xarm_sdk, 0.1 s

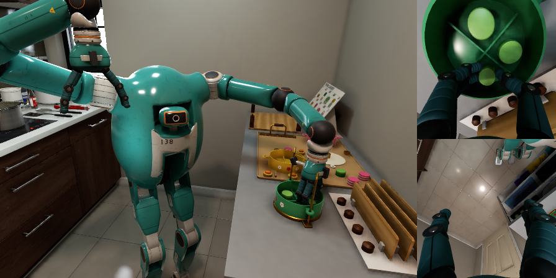R 288 -301 357, 0 0 -100, 0 100 0, 126, tips 0 -75 146, 12 74 147, -12 74 147. L 587 245 44, 0 0 -100, -9 100 0, 23, tips 0 23 145, 12 -14 146, -12 -20 147. Base. Camera 984 -420 519, -77 52 -36, 55 83 3
right.set_servo_cartesian([288.2, -300.9, 356.6, -179.8, -0.1, 180.0])
right.set_gripper_position(850)
right.move_thumb(0.0, -74.9, 145.6)
right.move_index(11.5, 73.6, 146.7)
right.move_middle(-11.5, 73.6, 146.7)
left.set_servo_cartesian([586.6, 245.5, 43.6, 179.9, 0.1, -175.1])
left.set_gripper_position(158)
left.move_thumb(0.0, 23.2, 145.2)
left.move_index(11.5, -14.5, 146.4)
left.move_middle(-11.5, -20.0, 146.5)
base.move(0.0, 0.0, 0.0)

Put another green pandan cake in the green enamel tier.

right.set_servo_cartesian([288.5, -300.9, 356.5, -179.8, -0.1, 180.0])
left.set_servo_cartesian([586.6, 245.5, 44.0, 179.9, 0.1, -175.1])
left.set_gripper_position(169)
left.move_thumb(0.0, 24.8, 145.2)
left.move_index(11.5, -16.0, 146.4)
left.move_middle(-11.5, -21.6, 146.5)
base.move(0.0, -0.1, 0.0)
